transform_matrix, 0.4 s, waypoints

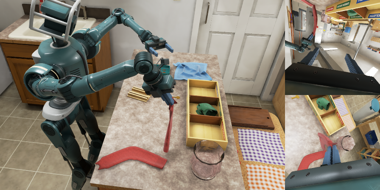R 663 -255 284, 45 22 -87, 89 -14 43, 4. L 536 190 247, 69 -72 -1, 72 69 1, 85. Base. Camera 775 -993 900, -23 75 -62, 95 30 1
right matrix: 0.033 0.892 0.450 0.663 0.966 -0.145 0.215 -0.255 0.257 0.428 -0.867 0.284; gripper: 0.004
left matrix: 0.001 0.724 0.690 0.536 0.017 0.690 -0.724 0.190 -1.000 0.012 -0.012 0.247; gripper: 0.085
base: 0.000 0.000 0.000

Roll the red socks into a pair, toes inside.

right matrix: -0.405 0.768 0.496 0.683 0.913 0.311 0.264 -0.265 0.049 0.560 -0.827 0.284; gripper: 0.000
left matrix: -0.001 0.725 0.688 0.536 0.017 0.688 -0.725 0.189 -1.000 0.011 -0.013 0.248
